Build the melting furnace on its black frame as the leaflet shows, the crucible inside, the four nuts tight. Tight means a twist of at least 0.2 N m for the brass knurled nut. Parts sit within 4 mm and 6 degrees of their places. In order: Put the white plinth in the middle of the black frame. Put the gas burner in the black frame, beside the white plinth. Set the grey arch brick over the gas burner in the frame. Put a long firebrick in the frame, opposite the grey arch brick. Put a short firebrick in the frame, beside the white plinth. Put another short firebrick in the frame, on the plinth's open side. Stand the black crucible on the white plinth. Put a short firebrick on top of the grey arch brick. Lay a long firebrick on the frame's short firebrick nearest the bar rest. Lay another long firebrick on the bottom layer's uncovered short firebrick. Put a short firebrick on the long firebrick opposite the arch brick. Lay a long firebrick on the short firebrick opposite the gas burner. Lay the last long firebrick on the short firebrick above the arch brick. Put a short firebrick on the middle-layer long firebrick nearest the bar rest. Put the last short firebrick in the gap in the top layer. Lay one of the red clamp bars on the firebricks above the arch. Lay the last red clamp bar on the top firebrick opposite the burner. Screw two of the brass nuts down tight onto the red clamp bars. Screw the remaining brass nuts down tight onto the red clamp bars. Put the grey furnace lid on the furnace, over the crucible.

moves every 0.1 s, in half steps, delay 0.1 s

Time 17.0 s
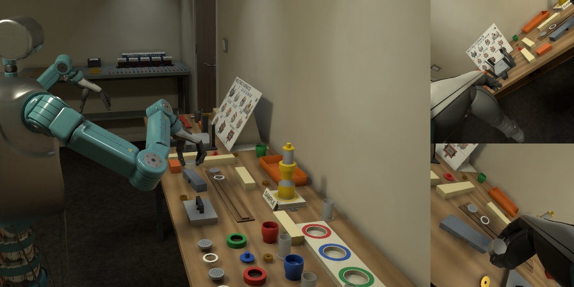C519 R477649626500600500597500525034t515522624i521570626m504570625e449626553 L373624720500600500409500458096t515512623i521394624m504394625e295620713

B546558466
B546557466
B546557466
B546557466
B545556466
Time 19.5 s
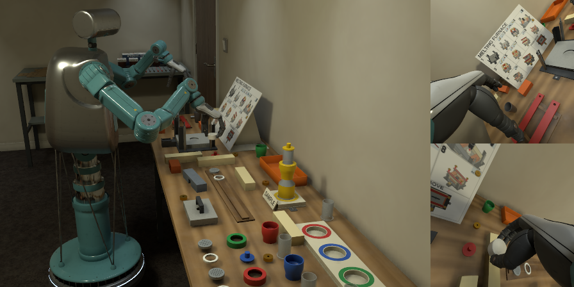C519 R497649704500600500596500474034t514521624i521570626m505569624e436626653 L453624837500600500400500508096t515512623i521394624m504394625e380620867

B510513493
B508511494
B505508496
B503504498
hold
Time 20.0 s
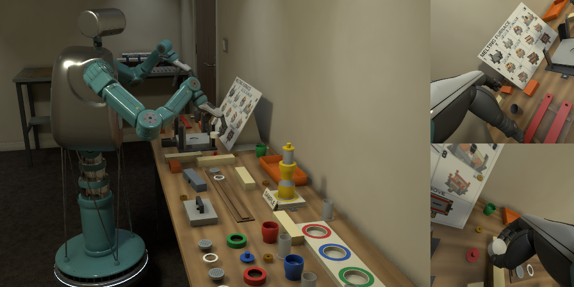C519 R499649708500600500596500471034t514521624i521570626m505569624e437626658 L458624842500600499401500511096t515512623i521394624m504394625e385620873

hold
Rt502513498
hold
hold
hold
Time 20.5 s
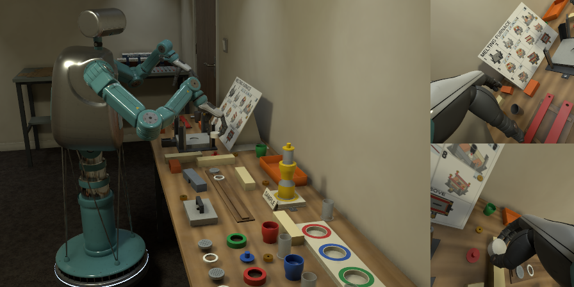C519 R499649707500600500596500471034t515521624i521570626m505569624e437626657 L458624842500600500401500511096t515512623i521394624m504394625e385620873

R493482515500498500500 L504504505500492500500t500497501i500503501m500504500
R483464532500496500500 L508510511500482500500t500491501i500509501m500509500
R475446550500492500500 L512518516500474500500t500489501i500511501m500512500
R468438565500490500500 L516522518500468500500t500489500i500512500m500512500
R461446583500488500500e542474551 L518524521500462500500t500489500i500511500m500512500
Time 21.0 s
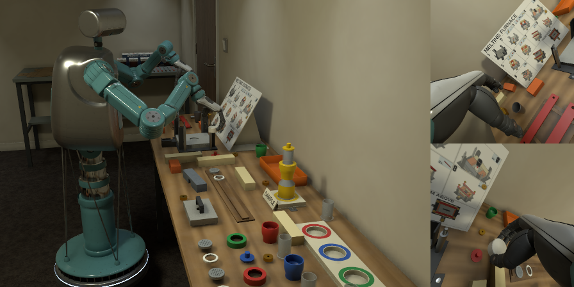C519 R496641715500600500597500475034t515521625i521570626m505569624e442625664 L460627844500600500400500496083t515503625i521405626m504404625e385622872

R455462594500486500500e548450542 L519524523500460500500t500488500i500511500m500512500
R451482600500486500500e544444540 L519524523500460500500t500487500i500512500m500512500
R450500598501486502500e537454547 L518524521502462499500t500498500i500501500m500501500
R452526594501486502500e527468547 L516524523502462499500t500494500i500503500m500501500
R458550585501488502500e521478542 L518526524500460500500t500498500i500504500m500504500
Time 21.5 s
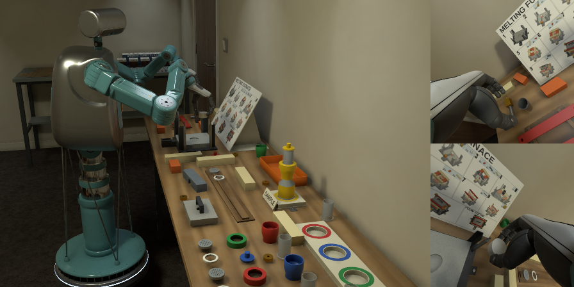C519 R483635740500600500599500487034t515521625i521570626m505569624e452613677 L465633850500600500408500462057t515489624i521417626m504417625e388624869

R468576568501490502500e509498533 L519524523500460500500t500496500i500505500m500505500
R476592552502492499500e496526525 L519524523500460500500t500496500i500504500m500505500
R479594540502494499500e486542522 L519524523500462500500t500495500i500502500m500501500
R480586534501494502500e485542521 L519524523503462500500t500499500m500502500
R484568529e489532518 L518524521503460500500t500498500i500503500
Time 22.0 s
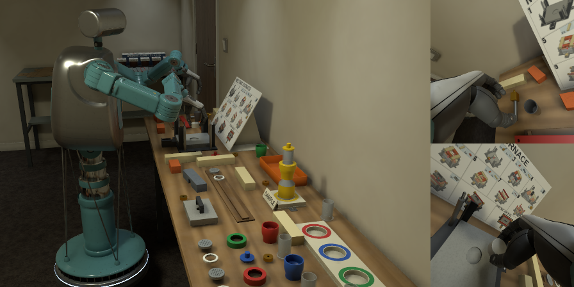C519 R476656755500600500600500495034t515521625i521570626m505569624e452619684 L470640856500600499427500431046t515483624i521423626m504422625e393626864

R491550521502496499500 L518524521500460500500t500501500i500500499m500501500
R495524511 L519524523500462500500i500499500
R497508502 L519524523502462499500
R500500500 L516524523502460499500i500499500
L516524523500460500500
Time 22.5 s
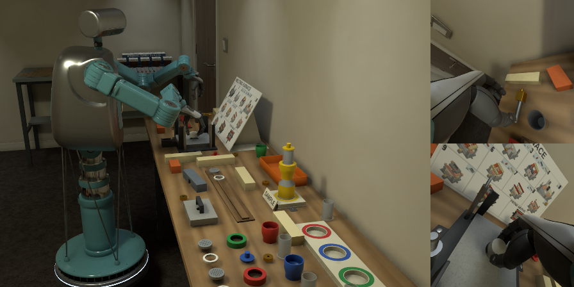C519 R474665759500600500600500497034t515521625i521570626m505569624e450622686 L475646863500600500457500410046t515484624i521422626m504423625e400627858

L519524523500462500500
L519524523500462500500
L519524523502460499500
Rt502513497m500497499 L519524523502460499500
L518522521502464499500
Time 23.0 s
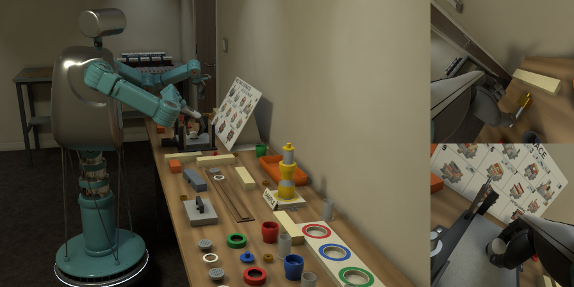C519 R474665759500600500600500497034t515521625i521570626m505569624e450622686 L480653869500600500492500400046t515484624i521422625m504423625e409624850

L514520519500468500500
L512516516500476500500
L510512510500482500500
L505506504502490499500
hold
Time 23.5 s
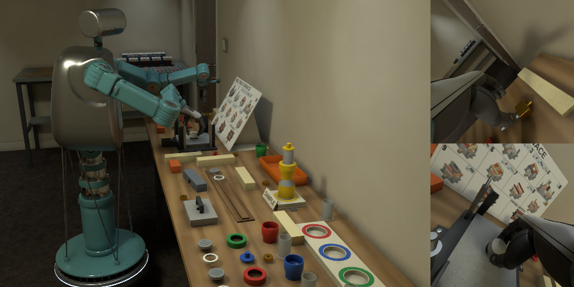C519 R474665759500600500600500497034t515521624i521570626m505569624e450622686 L484657873500600499515499401046t515484624i521422625m504423625e415620844

hold
hold
hold
R502500499503500500500 L503518500498502501500
R502502496507500500500 L504538499498504501500
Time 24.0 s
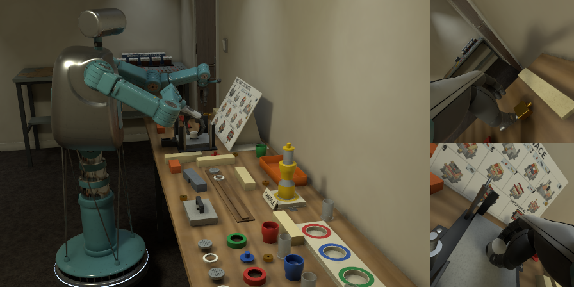C519 R474665759500600501600500497034t515521624i521570626m505569624e450622686 L484658873500600500515500401046t515484624i521422625m504423625e415620844

R502508496507500500500 L503554498500504500500
R500514497 L503560498500504500500
R500520500 L503556500
R500520500 L500546500
L500526500
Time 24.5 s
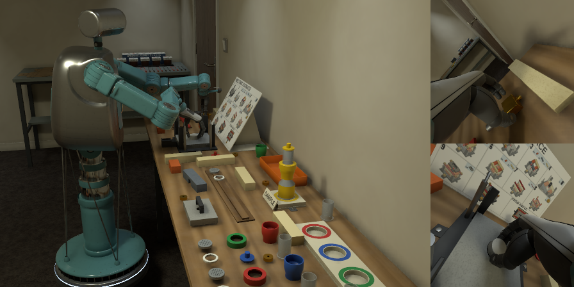C519 R474669758500600504600500497034t515521624i521570626m505569624e449624683 L484672873499600499513499401046t515484624i521422625m504423625e414623841

hold
hold
hold
R500502500t501506499i500495499m500499500 Lt500495500i500504500m500505500
Rt500499500i500499500m500499500
Ri500501500m500501500 Lt500495500i500504500m500505500
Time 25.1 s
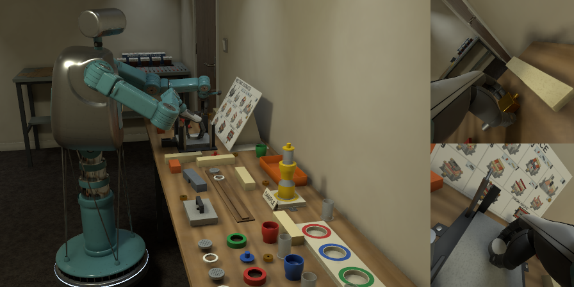C519 R474669758500600504600500497035t515520624i521570626m505570625e449624683 L484673873500600499513499401040t516481625i521425625m504426625e414624841

Rt500499500i500502500m500502500 Lt500496500i500504500m500505500
Rt500498500i500503500m500503500 Lt500496500i500504500m500505500
Rt500497500i500503500m500503500 Lt500496500i500504500m500505500
Rt500493500i500509500m500506500 Lt499495500i500504500m500505500
Rt500493500i500509500m500506501 Lt499500500i500504500m500505500
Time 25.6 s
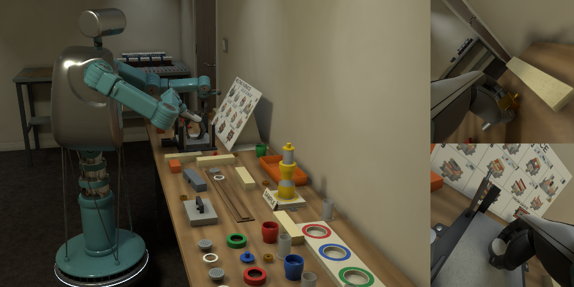C519 R474669758500600504600500497042t515517624i521574626m504574625e449624683 L484673873500600499513499401029t516476625i521431625m504433625e414624841

Rt500494500i499509499 Li500504500m500501500
Rt500496500m500503501 Li500504500
Rt500501500i500499500m500504501 Li500504500
Rt500503500m499504501 Lt500497499i500499500m500501499
Ri500497501m499505501 Lt501489498i500504499m500504499
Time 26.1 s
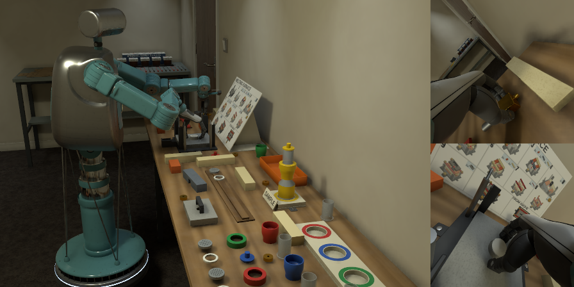C519 R474669758501600504600500497051t515513624i521581625m504577625e449624684 L484673873500600499513499401028t515478625i521435625m504434625e414624841

Ri500498500 Lt502480495i500509497m500506498
Lt502476493i499514495m500508497
Rm500504501 Lm500508497
R500498500 L500498500m500509497
R500494500 L500492500
